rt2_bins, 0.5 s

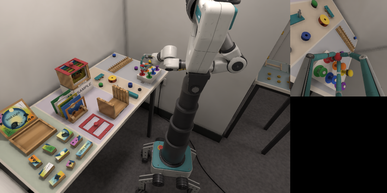R 289 -383 920, 60 -48 -65, -28 -88 39, 22, tips 0 -18 199, 10 7 199, -18 11 199. Base. Camera 180 680 1595, 5 -74 -68, -99 -11 4

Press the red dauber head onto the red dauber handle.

0 127 128 126 128 129 128 245 128 128 128 128 128 128 128 128 128 128 128 128
